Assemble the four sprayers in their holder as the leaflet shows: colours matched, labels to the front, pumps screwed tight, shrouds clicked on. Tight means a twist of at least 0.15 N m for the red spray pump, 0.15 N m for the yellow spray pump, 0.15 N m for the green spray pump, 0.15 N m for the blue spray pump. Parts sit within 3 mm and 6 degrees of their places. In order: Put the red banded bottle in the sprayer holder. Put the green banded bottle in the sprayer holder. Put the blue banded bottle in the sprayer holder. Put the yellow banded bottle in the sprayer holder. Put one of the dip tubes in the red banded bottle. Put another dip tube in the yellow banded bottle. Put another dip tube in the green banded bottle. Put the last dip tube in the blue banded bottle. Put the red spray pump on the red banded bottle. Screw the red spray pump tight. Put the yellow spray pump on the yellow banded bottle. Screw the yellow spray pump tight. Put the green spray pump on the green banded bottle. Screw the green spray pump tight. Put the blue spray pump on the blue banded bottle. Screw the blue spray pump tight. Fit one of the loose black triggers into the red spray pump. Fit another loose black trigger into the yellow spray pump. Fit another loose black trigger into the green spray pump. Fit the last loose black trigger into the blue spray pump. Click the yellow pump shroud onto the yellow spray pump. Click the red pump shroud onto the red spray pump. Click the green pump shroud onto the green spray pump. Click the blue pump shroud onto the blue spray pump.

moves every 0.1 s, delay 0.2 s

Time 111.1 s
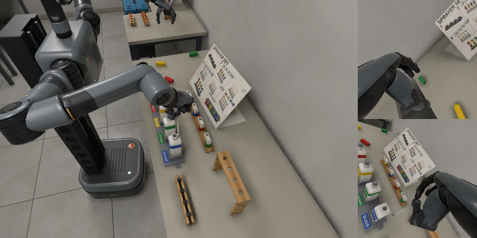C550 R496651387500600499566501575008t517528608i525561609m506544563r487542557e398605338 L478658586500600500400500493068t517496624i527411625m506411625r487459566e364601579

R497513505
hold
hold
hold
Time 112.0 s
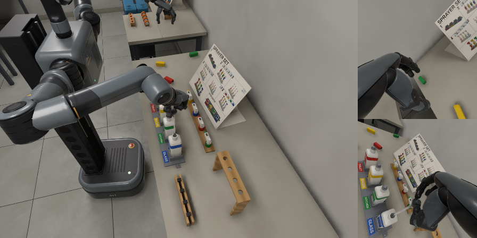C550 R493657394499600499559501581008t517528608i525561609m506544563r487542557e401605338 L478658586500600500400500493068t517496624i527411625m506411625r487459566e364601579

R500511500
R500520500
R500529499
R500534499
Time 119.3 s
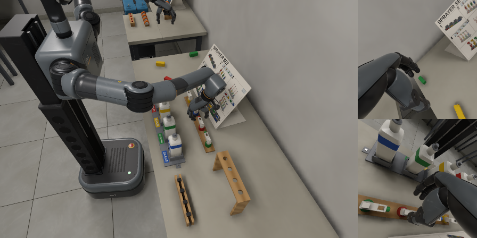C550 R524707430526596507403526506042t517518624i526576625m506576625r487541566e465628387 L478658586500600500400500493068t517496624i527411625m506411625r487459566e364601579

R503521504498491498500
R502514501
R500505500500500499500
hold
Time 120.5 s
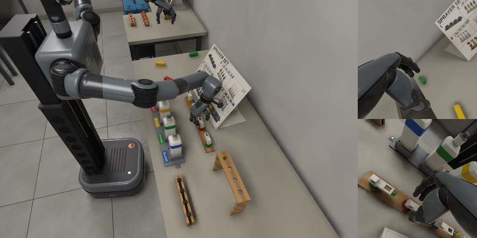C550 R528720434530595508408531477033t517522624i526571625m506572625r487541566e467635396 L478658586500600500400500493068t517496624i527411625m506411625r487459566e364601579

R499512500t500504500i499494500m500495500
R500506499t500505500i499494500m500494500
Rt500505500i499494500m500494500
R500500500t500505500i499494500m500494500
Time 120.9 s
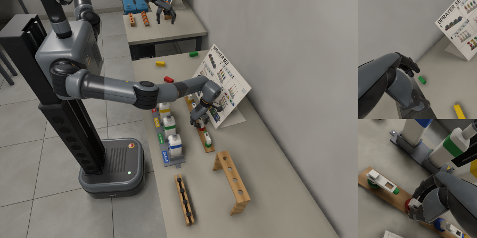C550 R528727433530595508408531477023t517526624i525564625m506566625r487541566e467639398 L478658586500600500400500493068t517496624i527411625m506411625r487459566e364601579

Rt500501499i500498499m500499499
Rt501512496i499493497m500495497r500500499
Rt502523492i499489495m500490495r500500497
Rt503530488i499485494m500486494
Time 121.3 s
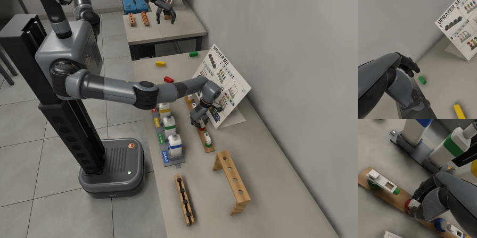C550 R528727433530595508408531477018t517528624i525561625m506563625r487541566e467639398 L478658586500600500400500493068t517496624i527411625m506411625r487459566e364601579

Rt503528489i499484494r500500497
R500498500r500500497
R501493500e501492499
R501486501t504526490r500500497
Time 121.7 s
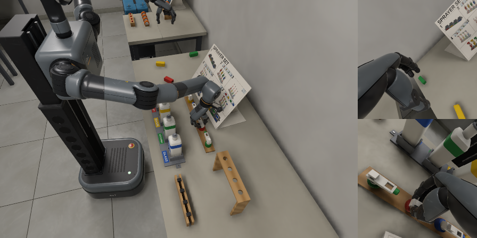C550 R528727433530595508408531477014t516531623i525561625m506562624r487541563e467639398 L478658586500600500400500493068t517496624i527411625m506411625r487459566e364601579

R499476502
R496467503500499499500r500501497
R487462507500497499500
R479458513501496499500e497470482
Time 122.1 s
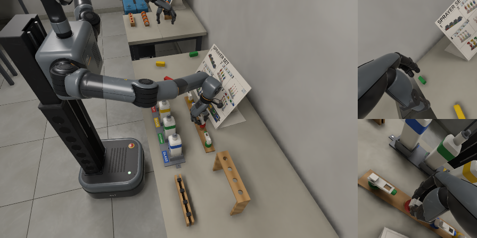C550 R528718434530595508408531477013t517531623i525561625m506562624r487541560e467635396 L478658586500600500400500493068t517496624i527411625m506411625r487459566e364601579

R472461518501495499500r500501498
R467467522501494499500
R464472524501493499500
R462475525501493499500
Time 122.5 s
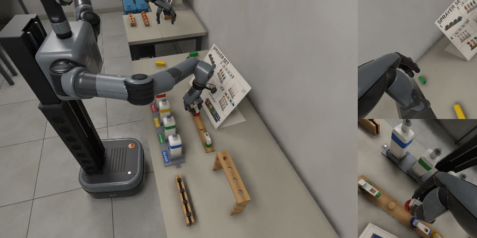C550 R517701441532594511411534471013t517531623i525561625m506562624r487542557e465623388 L478658586500600500400500493068t517496624i527411625m506411625r487459566e364601579

R460478526501492499500e497484497
R459480526501492499500e498484501
R460481527501493499500e498486503
R460482527501492498500e499488506
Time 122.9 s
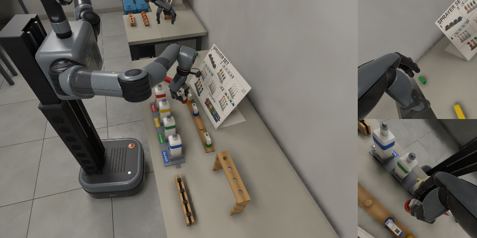C550 R500690452533593516416537461013t517531623i525561625m506562624r486542556e463615384 L478658586500600500400500493068t517496624i527411625m506411625r487459566e364601579

R459482527501492498500e500488509
R459482527501492498500e500487511
R460484526501492498500
R463489525501493498500
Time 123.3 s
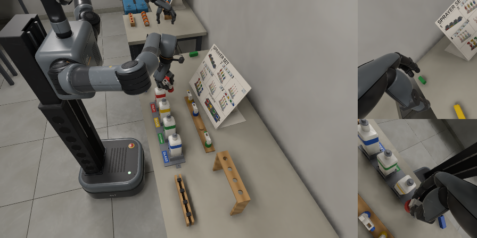C550 R482682464534591521422541452013t517531623i525561625m506562624r486542556e463609386 L478658586500600500400500493068t517496624i527411625m506411625r487459566e364601579

R474501517501495499500
R487511509
R496510503500499500500
hold
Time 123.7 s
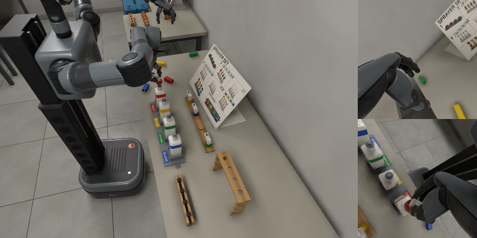C550 R469680473535590525428543446013t517531623i525561625m506562624r486542556e463606393 L478658586500600500400500493068t517496624i527411625m506411625r487459566e364601579

hold
hold
R500500500501499501500
R500501500501498502500
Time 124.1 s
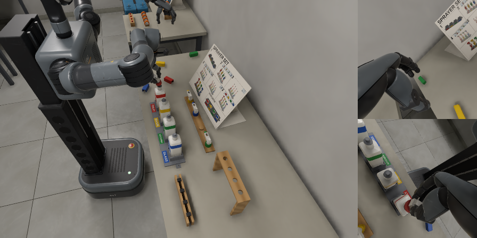C550 R468681474535590525428543445013t517531623i525561625m506562624r486542556e464607394 L478658586500600500400500493068t517496624i527411625m506411625r487459566e364601579

R500505500
R500509500
R500509500
R500507500
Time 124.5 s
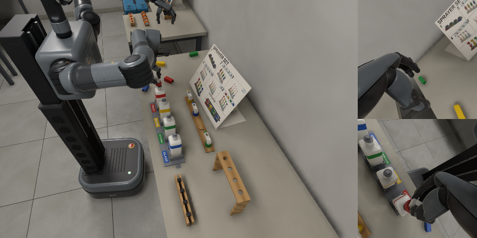C550 R468683474533591527429542444013t517531623i525561625m506562624r486542556e464608393 L478658586500600500400500493068t517496624i527411625m506411625r487459566e364601579

R501504500
R502502501
R502501502499500501500
R503501503498500502500
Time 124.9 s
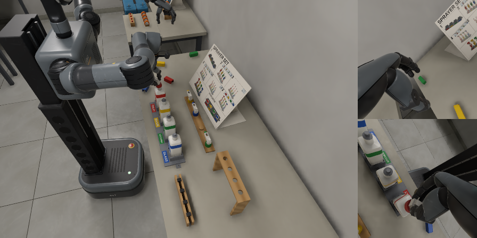C550 R468686474533591527429543444013t517531623i525561625m506562624r486542556e465610394 L478658586500600500400500493068t517496624i527411625m506411625r487459566e364601579

R504500503496500505500e502500511
R504501503495500507500e502500514
R503501503493500508500
R503502503493500509500
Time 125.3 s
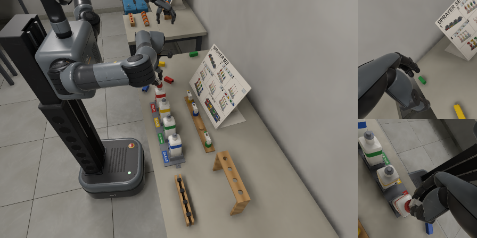C550 R470686475528593523426536443013t517531623i525561625m506562624r486542556e465610397 L478658586500600500400500493068t517496624i527411625m506411625r487459566e364601579

R503502503494500508500
R502503501496500505500m500486493r500501500
R501502500498500502500
R500502500
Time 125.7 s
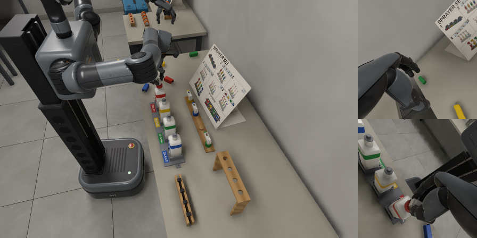C550 R471687476516598513423521440013t517531623i525561625m506562624r486542556e466613404 L478658586500600500400500493068t517496624i527411625m506411625r487459566e364601579

hold
hold
hold
R500501500500510500500
R499501500500521500500
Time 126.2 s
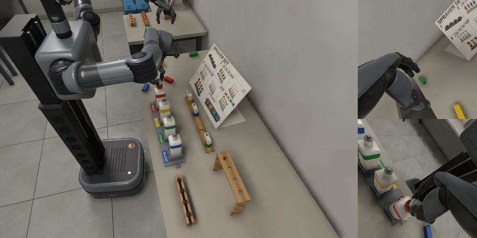C550 R471688476515598512423520440013t517531623i525561625m506562624r486543556e467613406 L478658586500600500400500493068t517496624i527411625m506411625r487459566e364601579

R499501500500533500500e499498489
R499501501500543500500
R499501501501549500500e497495479
R499501502501550500500
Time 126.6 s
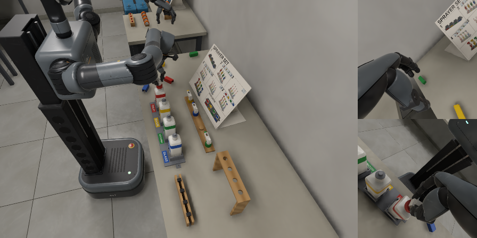C550 R470688476518598507408520465013t517531623i525560625m506562624r486543556e467613403 L478658586500600500400500493068t517496624i527411625m506411625r487459566e364601579

R499501502501550501500e494490477
R500501502501550501500
R500501501500551500500t505525491i499483494e490483479
R500501501501550500500e488477483
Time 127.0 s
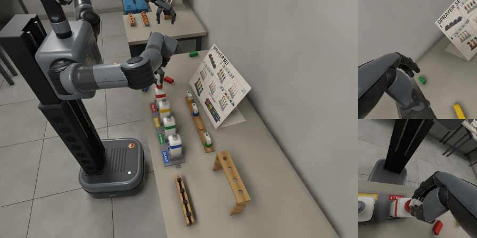C550 R470688477518598492409520537013t517531623i525560625m506562624r486543556e465610394 L478658586500600500400500493068t517496624i527411625m506411625r487459566e364601579

R501501501501549500500
R501501501501548500500e485467496
R501501501501543500500
R501501500501537499500e483461515
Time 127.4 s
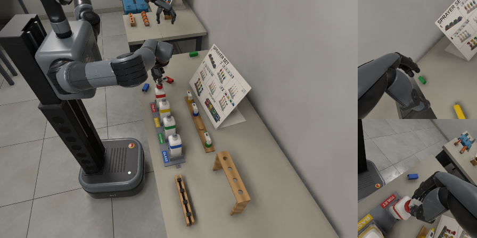C550 R470688477507598481461520590013t517531623i525560625m506561624r486543556e460600387 L478658586500600500400500493068t517496624i527411625m506411625r487459566e364601579

R501501500500535499500
R500502500500535500500e494488505
R500502500500534500500e506516486
R502502498500535499500e510523484
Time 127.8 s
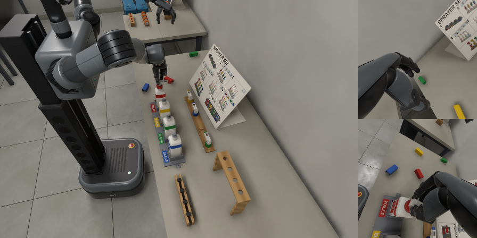C550 R470688477495598481519520596013t517531623i525560625m506561624r486543556e453585392 L478658586500600500400500493068t517496624i527411625m506411625r487459566e364601579

R503502498501537499500
R502502499501537499500
R500501500500528500500
R500501500499518500500e502499509
